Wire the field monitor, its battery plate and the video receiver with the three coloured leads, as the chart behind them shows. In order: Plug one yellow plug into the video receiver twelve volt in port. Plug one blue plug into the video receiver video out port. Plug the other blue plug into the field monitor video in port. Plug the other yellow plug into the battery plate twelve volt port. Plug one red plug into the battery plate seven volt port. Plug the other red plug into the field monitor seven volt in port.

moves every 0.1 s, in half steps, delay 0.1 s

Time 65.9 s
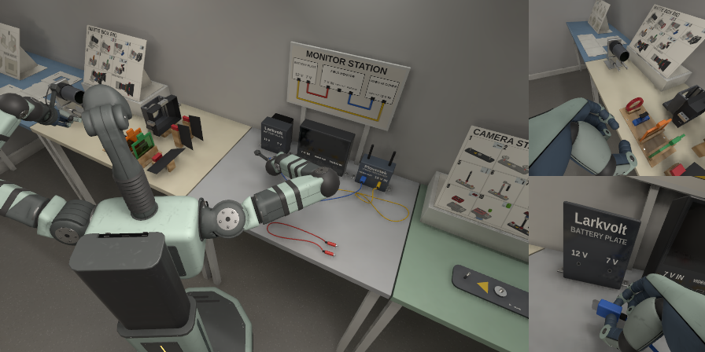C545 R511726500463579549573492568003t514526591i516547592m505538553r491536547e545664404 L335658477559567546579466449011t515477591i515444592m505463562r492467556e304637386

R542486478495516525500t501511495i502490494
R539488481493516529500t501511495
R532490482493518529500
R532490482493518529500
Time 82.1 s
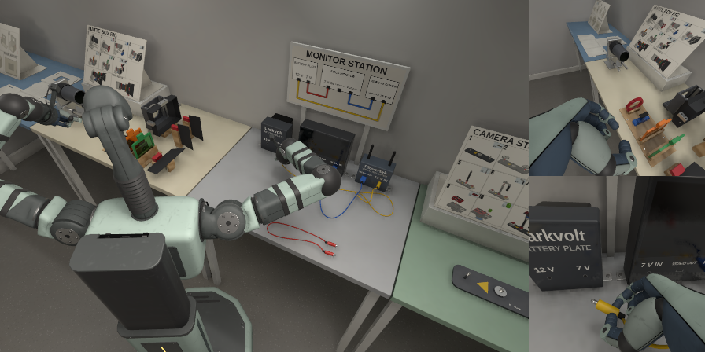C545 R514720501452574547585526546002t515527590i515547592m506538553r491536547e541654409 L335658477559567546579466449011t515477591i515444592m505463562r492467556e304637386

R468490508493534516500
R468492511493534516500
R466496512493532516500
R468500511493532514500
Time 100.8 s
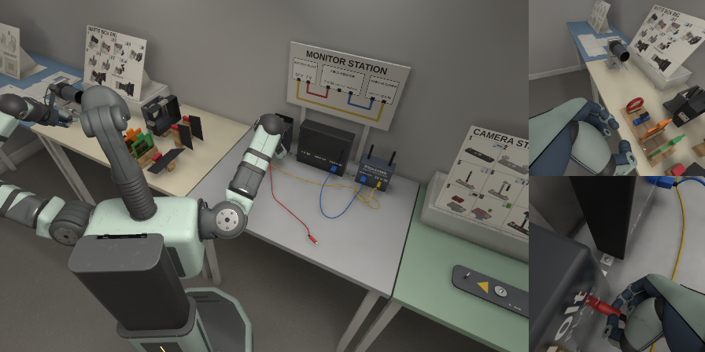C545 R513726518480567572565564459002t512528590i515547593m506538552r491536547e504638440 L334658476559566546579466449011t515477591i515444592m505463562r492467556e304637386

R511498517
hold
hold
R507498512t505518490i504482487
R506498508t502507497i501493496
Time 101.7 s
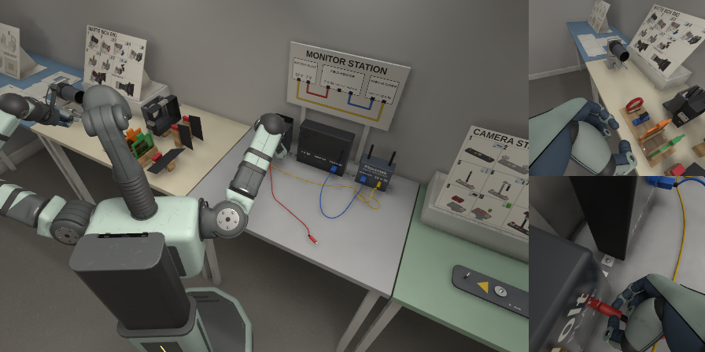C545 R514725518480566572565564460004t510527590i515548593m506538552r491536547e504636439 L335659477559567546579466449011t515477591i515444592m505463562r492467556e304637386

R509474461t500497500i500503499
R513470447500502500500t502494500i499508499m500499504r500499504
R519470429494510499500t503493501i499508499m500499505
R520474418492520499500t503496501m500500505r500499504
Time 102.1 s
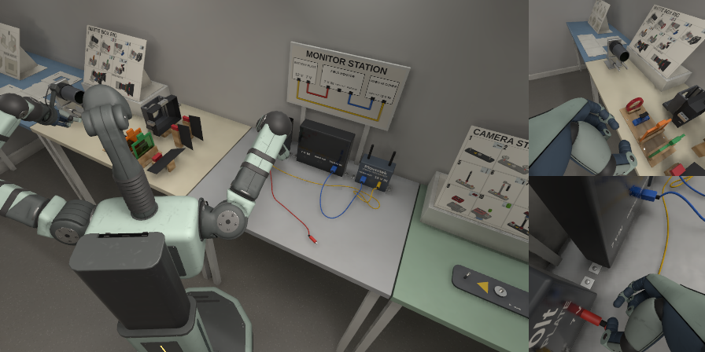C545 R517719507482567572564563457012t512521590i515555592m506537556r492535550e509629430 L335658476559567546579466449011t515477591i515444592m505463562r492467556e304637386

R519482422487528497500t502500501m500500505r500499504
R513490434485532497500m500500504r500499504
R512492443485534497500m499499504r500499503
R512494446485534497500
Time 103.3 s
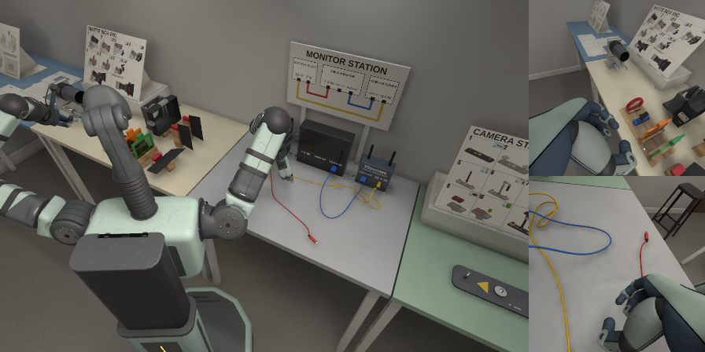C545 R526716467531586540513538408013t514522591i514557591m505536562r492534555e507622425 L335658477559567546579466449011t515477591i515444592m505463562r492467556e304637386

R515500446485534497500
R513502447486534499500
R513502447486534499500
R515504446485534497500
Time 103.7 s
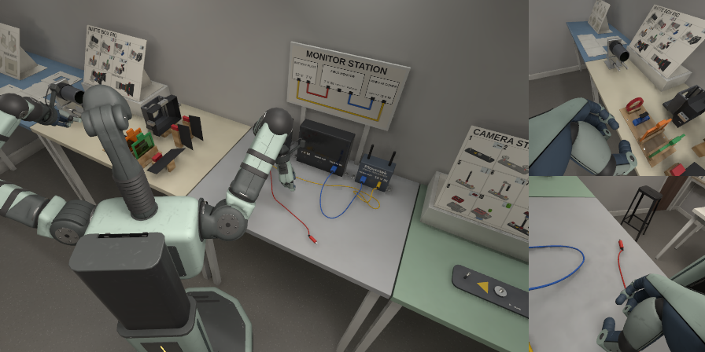C545 R530716455541589521488527405013t514522591i514557591m505536562r492534555e508624426 L335658477559567546579466449011t515477591i515444592m505463562r492467556e304637386

R513504447485534497500
R515506449485534497500
R516508448485534497500
R516508448486534499500e509512505
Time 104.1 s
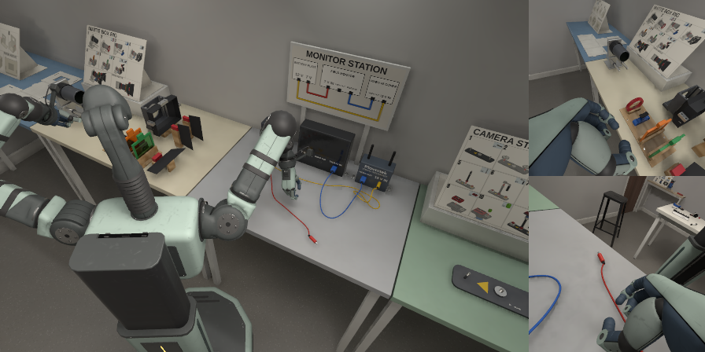C545 R533718443545589499464517408013t514522591i514557591m505536562r492534555e512627426 L335658477559567546579466449011t515477591i515444592m505463562r492467556e304637386

R516508448486534499500e502510506
R513508447485534497500
R513510447485532497500
R516512448485532497500
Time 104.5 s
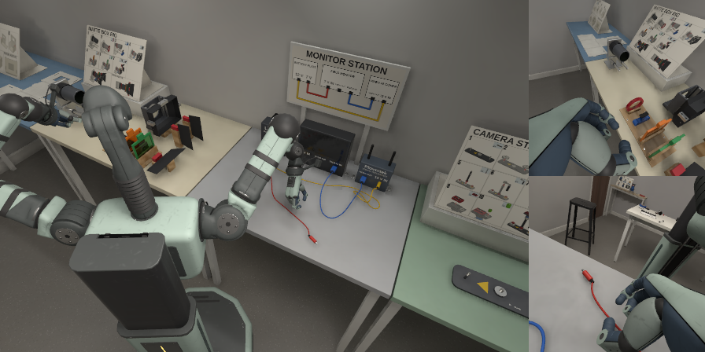C545 R536720431543587477442507419013t514522591i514557591m505536562r492534555e514630427 L335658477559567546579466449011t515477591i515444592m505463562r492467556e304637386

R519512445485534497500
R520512442487534497500
R520518434487528497500
R521524428490522498500
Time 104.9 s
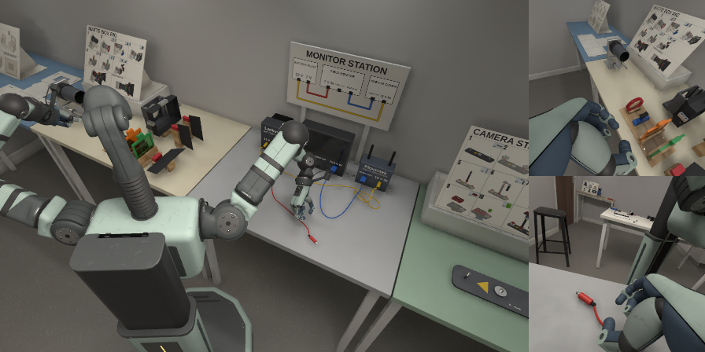C545 R540723418537583458424501435013t514522591i514557591m505536562r492534555e522635424 L335658477559567546579466449011t515477591i515444592m505463562r492467556e304637386

R518528443494514499500
R512528467
R506516485
hold
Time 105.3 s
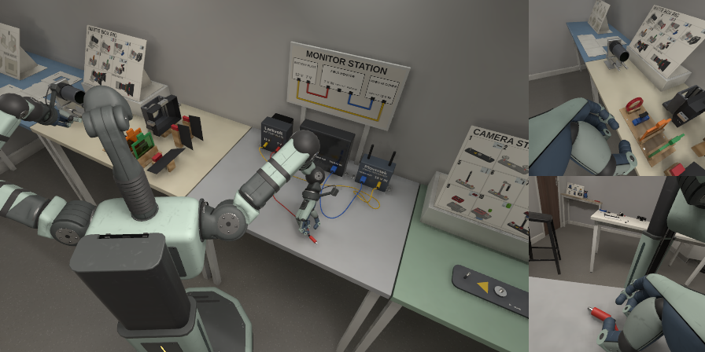C545 R542729409534582454420499440013t514522591i514557591m505536562r492534555e528639421 L335658477559567546579466449011t515477591i515444592m505463562r492467556e304637386

hold
hold
hold
hold
R501514492
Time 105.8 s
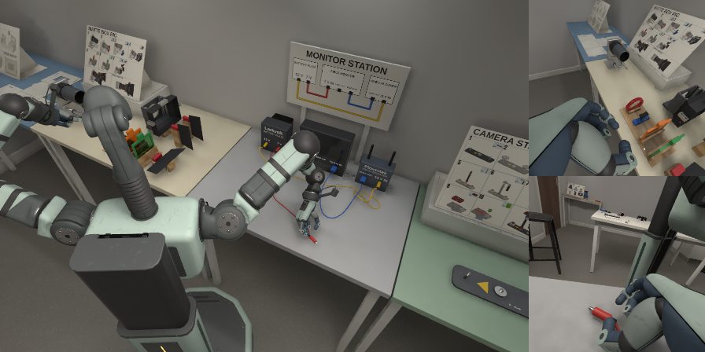C545 R542729409534582454420499440013t514522591i514557591m505536562r492534555e528639421 L335658477559567546579466449011t515477591i515444592m505463562r492467556e304637386

R500526484502500499500
R501530486
R501526492
R500520497
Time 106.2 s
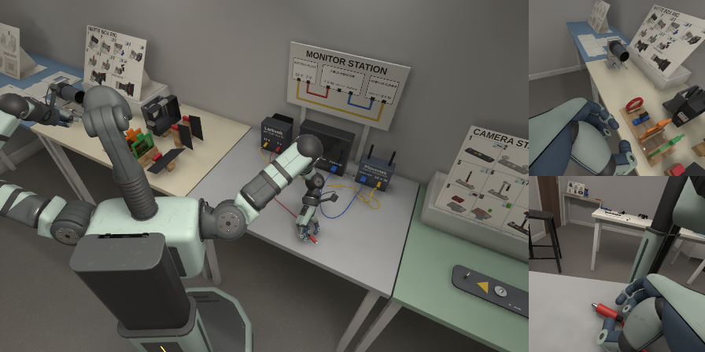C545 R543735407534582454420500440013t514522591i514557591m505536562r492534555e530642420 L335658476559567546579466449011t515477591i515444592m505463562r492467556e304637386

R499512498
R499506498
hold
hold
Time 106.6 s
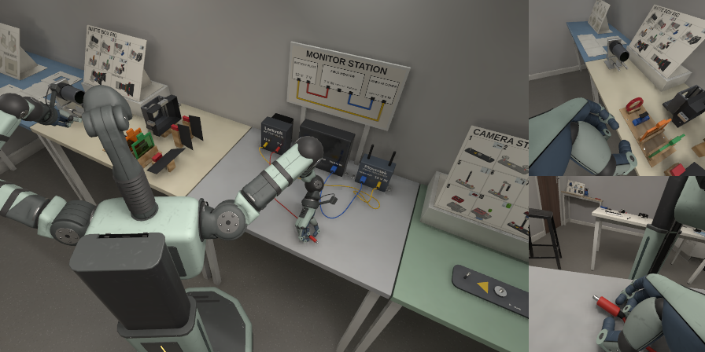C545 R542736407535582454420500440013t514521591i514557591m505536562r492534555e531644420 L335658477559567546579466449011t515477591i515444592m505463562r492467556e304637386

Rt500502500i500498500
Rt500505500i500495500
hold
Ri501495500
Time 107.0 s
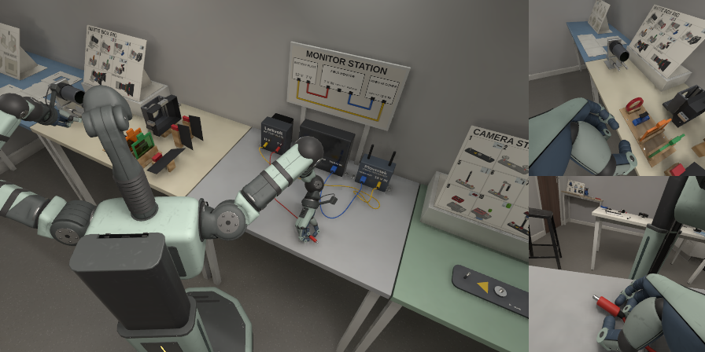C545 R542736407535582454420500440008t515525591i515554592m505536562r492534555e531644420 L335658477559567546579466449011t515477591i515444592m505463562r492467556e304637386

Ri501495500
Rt500502500i501495500
Ri500495500
Ri499500500
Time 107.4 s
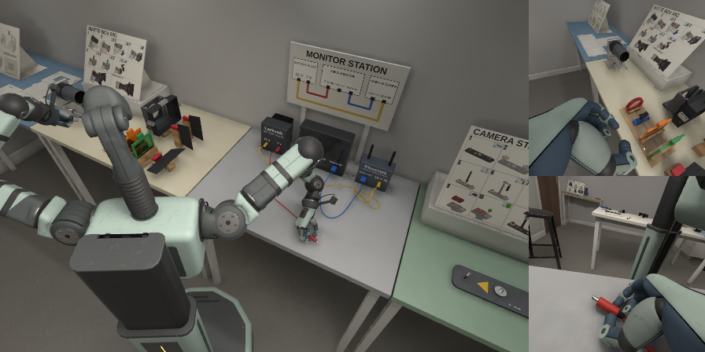C545 R542736407534582454420500440003t515527591i515549592m505536562r492534555e531644420 L335658477559567546579466449011t515477591i515444592m505463562r492467556e304637386

Rt500501498i500497498
Rt500504497i501495496m500500498r500500498
Rt500506497i501492496m501500497
R500498497t500504498i501496498r500500497
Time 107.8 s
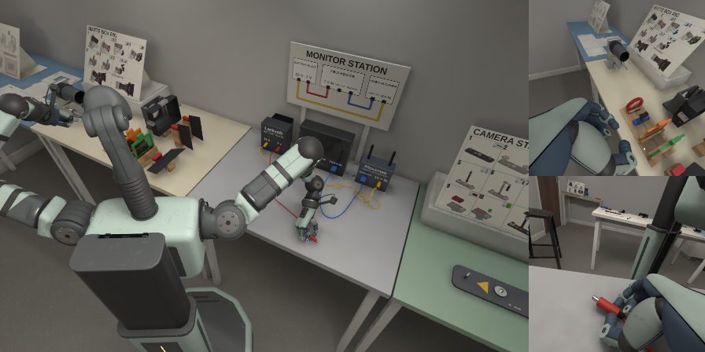C545 R542736407534582454420500440002t515527590i515548591m505536560r492534554e531644420 L335658477559567546579466449011t515477591i515444592m505463562r492467556e304637386

R500492497t501505499i501495499m500500497
R502484499r500500498
R499476498t500503499i500497499m500500497r500500498
R499472498r500500498
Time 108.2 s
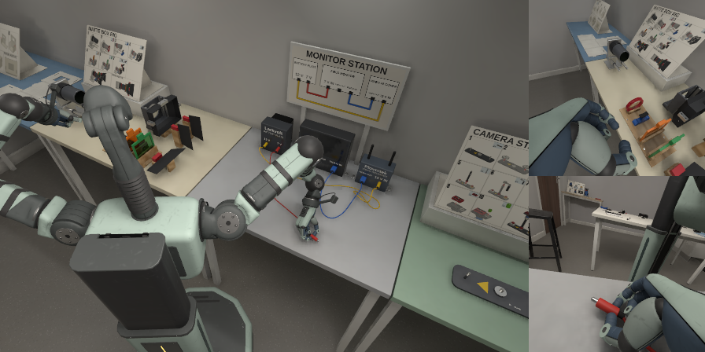C545 R543733407534582454420500440002t515527590i516548592m505536557r492534551e530642419 L335658477559567546579466449011t515477591i515444592m505463562r492467556e304637386

R499470498m500500498r500500498
R499480498m500501498r500501498
hold
hold
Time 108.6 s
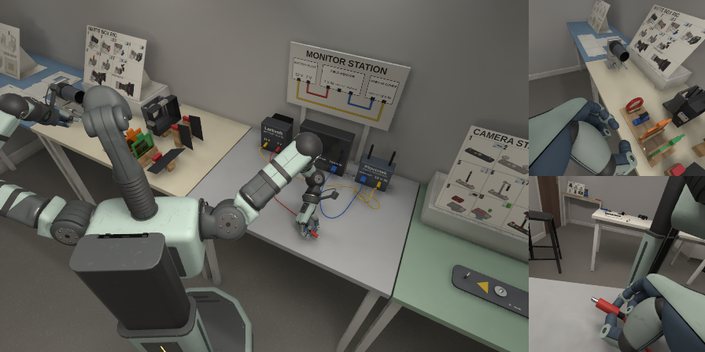C545 R542729407535582454420500440003t514527590i515548592m505537555r492535549e529639418 L335658477559567546579466449011t515477591i515444592m505463562r492467556e304637386

R502500499
R501498502
R498492520500496500500
R493484542500490500500
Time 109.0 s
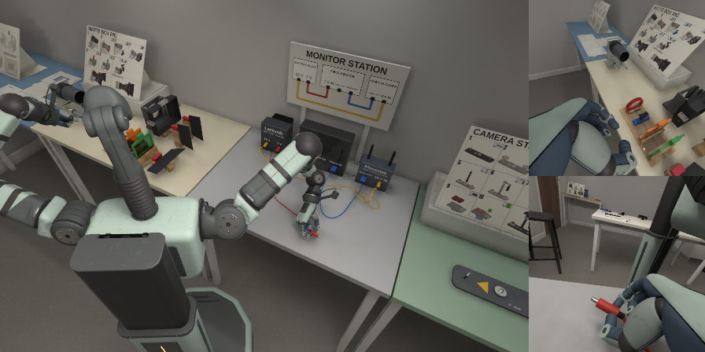C545 R543729409535582455421500439003t514527590i515548592m505537554r492535549e528639420 L335658476559567546579466449011t515477591i515444592m505463562r492467556e304637386

R491480555501478502500
R490480557503470503500
R491482552505466503500
R493484545505462503500
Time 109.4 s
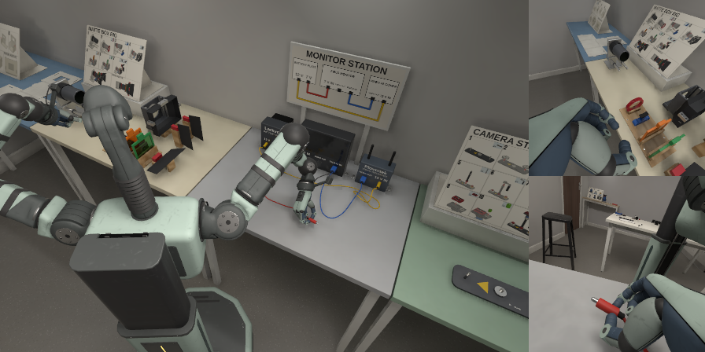C545 R541725422542583464435500424003t514527590i515548592m505537554r492535549e518636429 L335658477559567546579466449011t515477591i515444592m505463562r492467556e304637386

R494486544504462505500
R494486544504464505500
R493486545504462502500
R494488544504462502500
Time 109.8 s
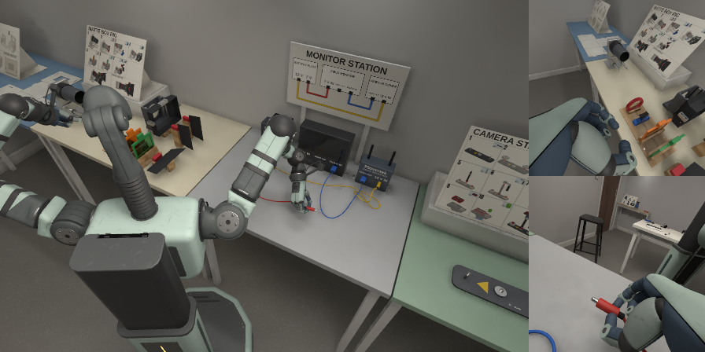C545 R540722432548585480460501409003t514527590i515548592m505537554r492535549e509632433 L335658477559567546579466449011t515477591i515444592m505463562r492467556e304637386

R494490544504462505500
R494490544504464505500
R494490544504464502500
R496492545504462502500
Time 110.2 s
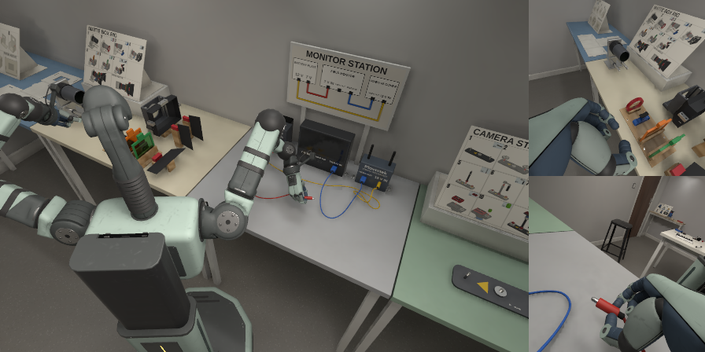C545 R539720443550587496487503401003t514527590i515548592m505537554r492535549e502629435 L335658477559567546579466449011t515477591i515444592m505463562r492467556e304637386

R496494545504462505500
R496494545504464505500
R496496545505464503500
R497498547505462503500
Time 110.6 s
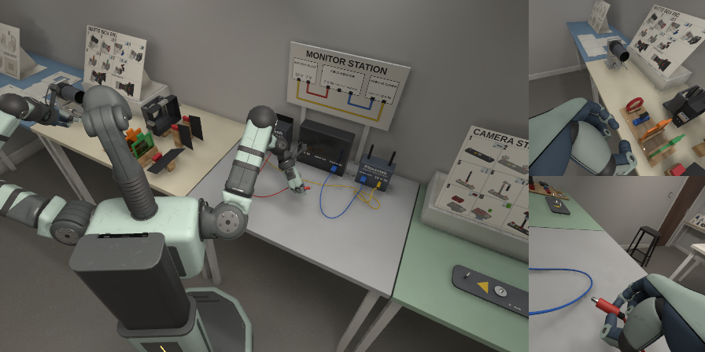C545 R538719454546588512515506401003t514527590i515548592m505537554r492535549e496627436 L335658477559567546579466449011t515477591i515444592m505463562r492467556e304637386

R497500547504462502500
R496502545504462502500
R496504545504462505500
R497506544504464505500
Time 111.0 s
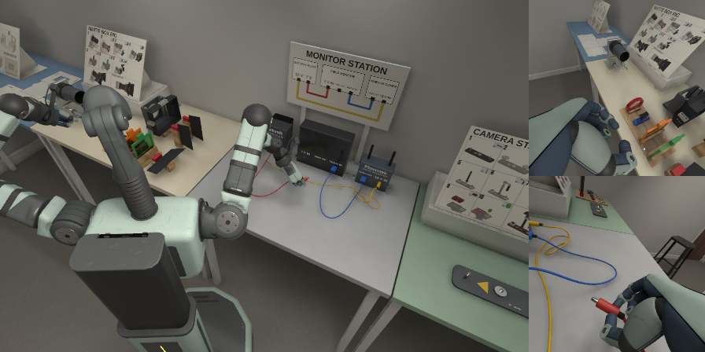C545 R536719465538588527543509410003t514527590i515548592m505537554r492535549e494626436 L335658477559567546579466449011t515477591i515444592m505463562r492467556e304637386

R497508544505464503500
R497510544504462502500
R499510545503462503500
R499510545504462505500t501503500i501496498
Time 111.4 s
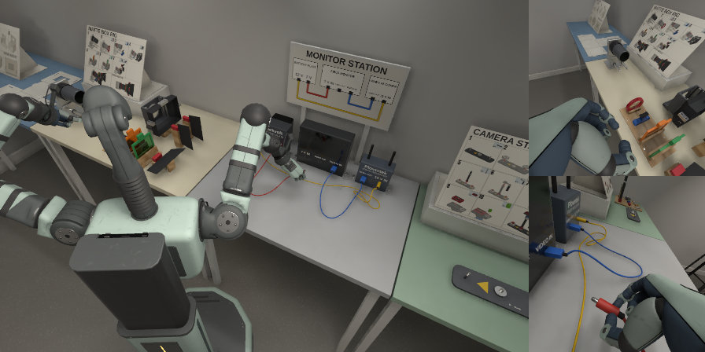C545 R535722476527588539566512426003t514527590i515548592m505537554r492535549e493627436 L335658477559567546579466449011t515477591i515444592m505463562r492467556e304637386

R500510547505464503500
R502512550505464503500
R512520558503470503500
R521524560503478503500t501504498
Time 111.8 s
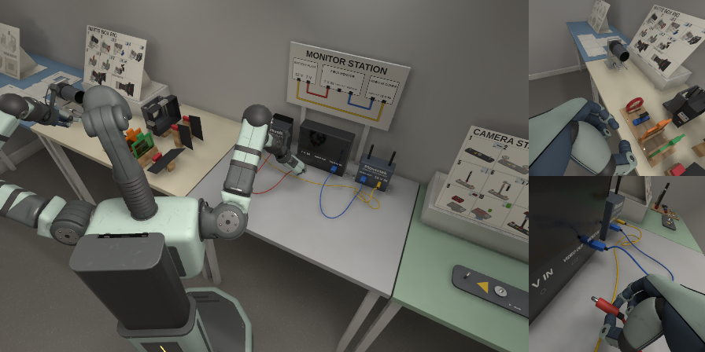C545 R536725488513588546583516446003t515527591i516547592m505537554r492535549e495629438 L335658476559567546579466449011t515477591i515444592m505463562r492467556e304637386

R522516552503488500500
R519504536i501496497r500501500
R511498517t500503499i500497498r500501499
hold
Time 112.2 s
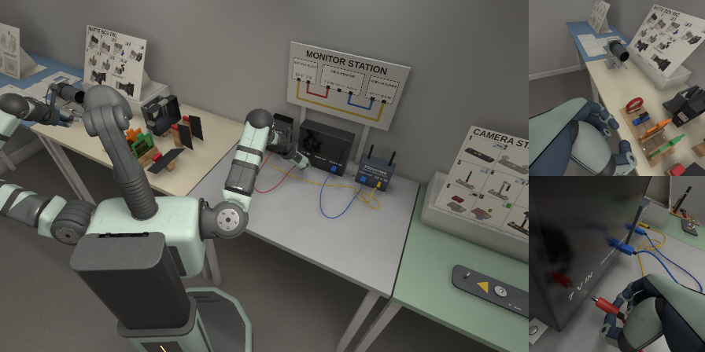C545 R540727497511587548585517451003t515527591i516547591m505537554r492536548e496634441 L335658477559567546579466449011t515477591i515444592m505463562r492467556e304637386

hold
Rr500500501
R500500500498498501500
R499498506494496505500
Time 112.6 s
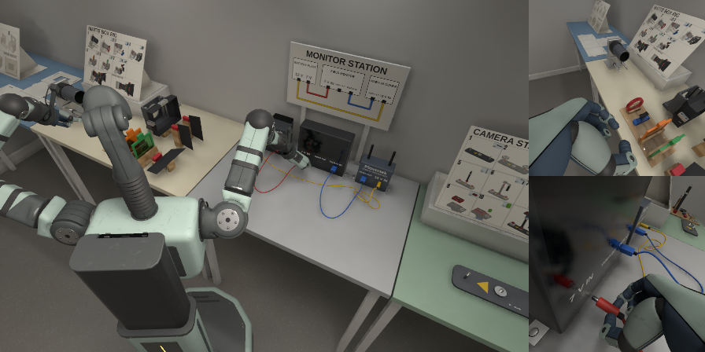C545 R540727497510587547586517451003t515527591i515548591m505537554r492536549e496634441 L335658477559567546579466449011t515477591i515444592m505463562r492467556e304637386

R500498510489494506500
R503498510493496504500
R504498507
R505498506
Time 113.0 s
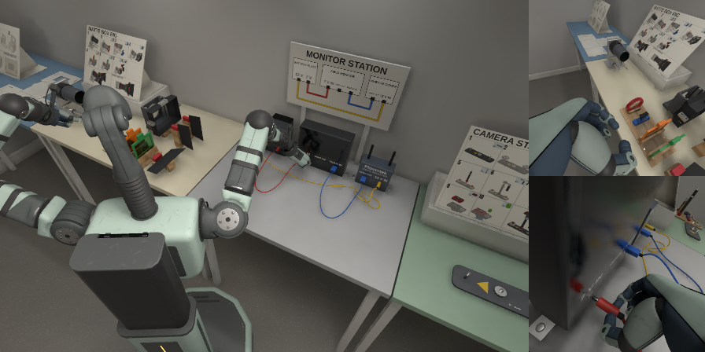C545 R540727499506590543587517453003t515527591i515548591m505537554r491536549e495636442 L335658477559567546579466449011t515477591i515444592m505463562r492467556e304637386

R505498506
R505498506
R505498506500500500500
Rt501504498i501496498
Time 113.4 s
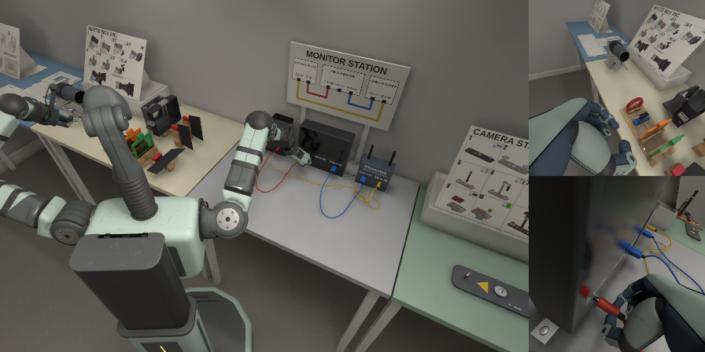C545 R541727501506590543586517453003t514527591i515548591m505537554r491536549e495637443 L335658476559567546579466449011t515477591i515444592m505463562r492467556e304637386

R503500503t501505498i501495498m500500499r500500499
Rt501506497i501494497
Rr500500498
Rt502509496i502491495r500500499
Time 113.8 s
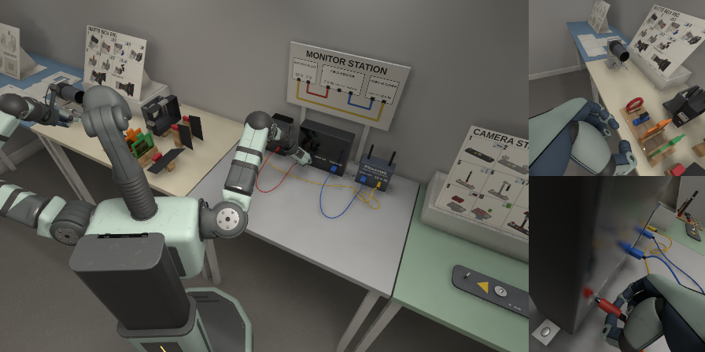C545 R541727501506590543586517452002t514527590i515547591m506537554r492536548e495637443 L335658476559567546579466449011t515477591i515444592m505463562r492467556e304637386

Rt503516491i503485490
Rt504522487i505480485
R503498503t504522487
Rt504522487i505479484
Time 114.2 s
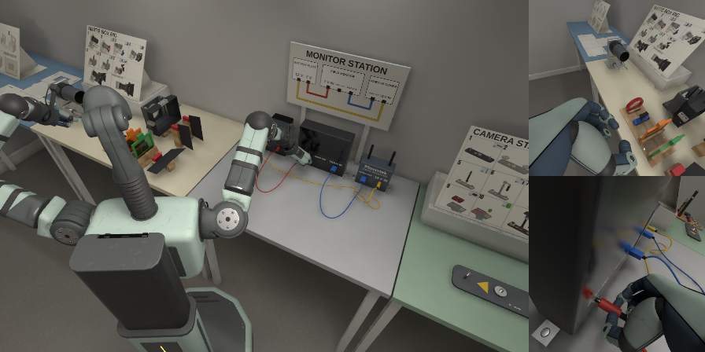C545 R541727501506590543586517452001t514529589i516547591m506537553r492536547e495637443 L335658477559567546579466449011t515477591i515444592m505463562r492467556e304637386

R502498506
R505498509m500501499
R505498512
R506498513
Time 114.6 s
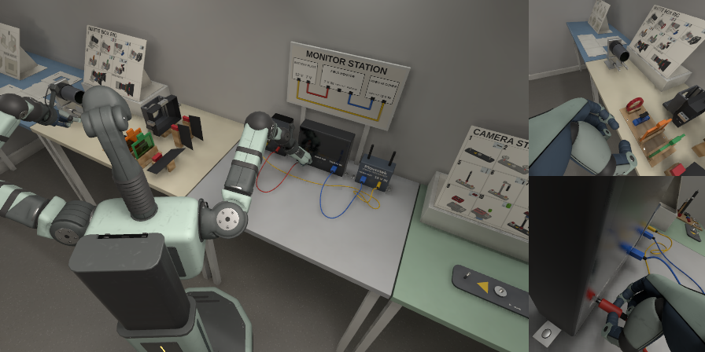C545 R541727502506590542586517452001t513529590i515547591m505538553r492536547e495638443 L335658476559567546579466449011t515477591i515444592m505463562r492467556e304637386

R506496516
R507496518
R507496518
R507498518
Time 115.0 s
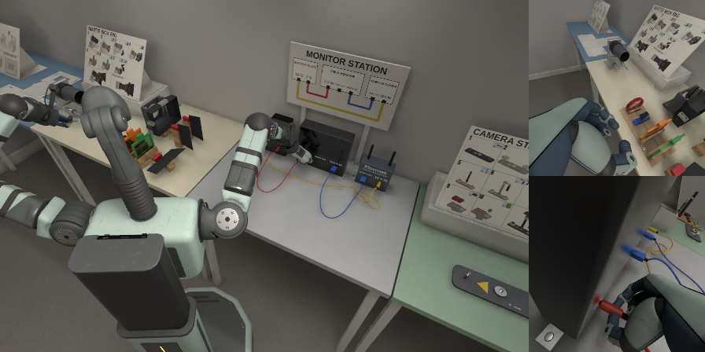C545 R542726503506590542586517452001t512530589i515547591m505538553r492536547e495639444 L335658476559567546579466449011t515477591i515444592m505463562r492467556e304637386

R506498516
R506496516
hold
hold
R502496512t503511494i502488493
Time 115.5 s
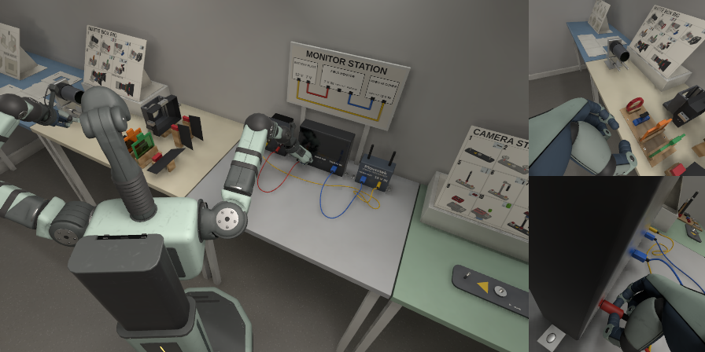C545 R542727503506590542586516452001t512530589i515547591m505538553r492536547e495640444 L334658476559566546579466449011t515477591i515444592m505463562r492467556e304637386

R501496507t501500500i500499500
R498496504t500499500i499500500
R496496498i499500500
R497488490t501499500i500500499
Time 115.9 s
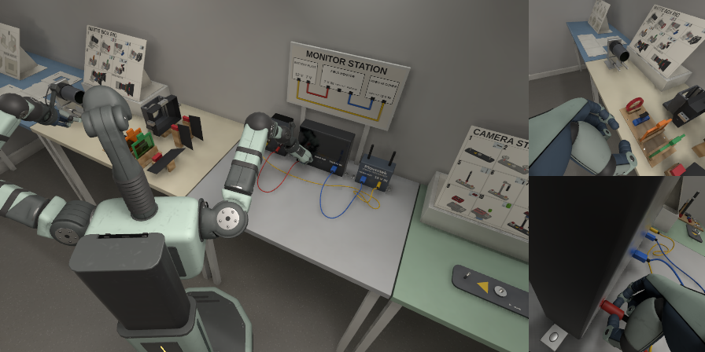C545 R542726504506590543586517452004t511528590i515550592m505538553r492536547e495639444 L335658477559567546579466449011t515477591i515444592m505463562r492467556e304637386

R496478485
R497468481t500495500i500503499
R496464477t501498500i500503499m500499504r500499503
R490452469t501496501i499505500m500498506r500498505
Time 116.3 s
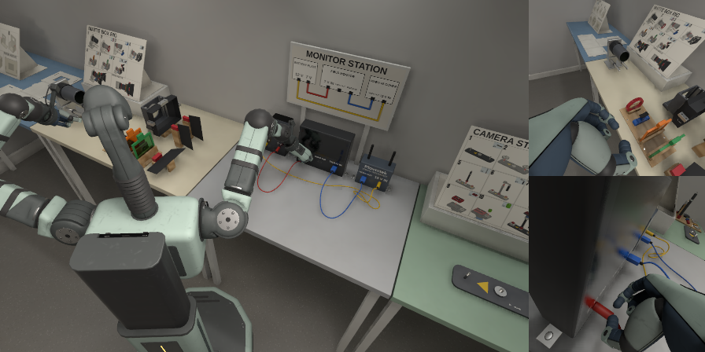C545 R541720500506590543586517453007t512525590i515552591m505538553r492536548e495633440 L335658477559567546579466449011t515477591i515444592m505463562r492467556e304637386

R485440460t501494501i499507500m500498506r500498506
R483438457t501490502i499509501m500500505r500499505
R481446458t500489500i499510500m500500504
R485460466t500489501i499511500r500500502
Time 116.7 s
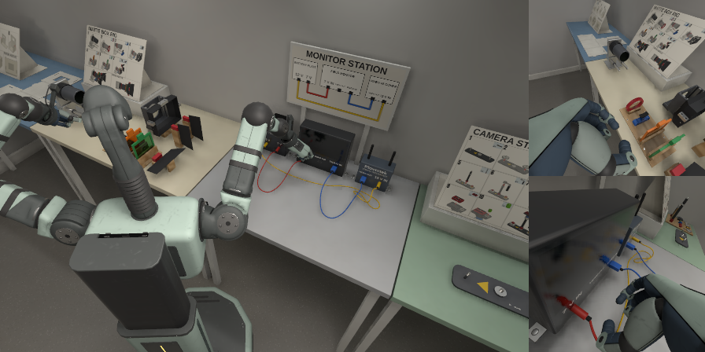C545 R537708491506590543587517453021t513516591i514562592m505536561r492534554e494621431 L335658476559567546579466449011t515477591i515444592m505463562r492467556e304637386

R491474476t499489505i499511504
R495486488t499491507i499510507
Rt500495504
Rt500497502
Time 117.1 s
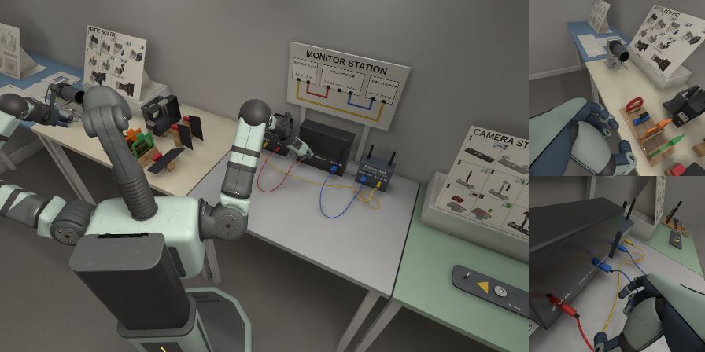C545 R535704488506590543586517453039t512504597i512575598m505536562r492534555e493618427 L335658477559567546579466449011t515477591i515444592m505463562r492467556e304637386

hold
hold
hold
hold
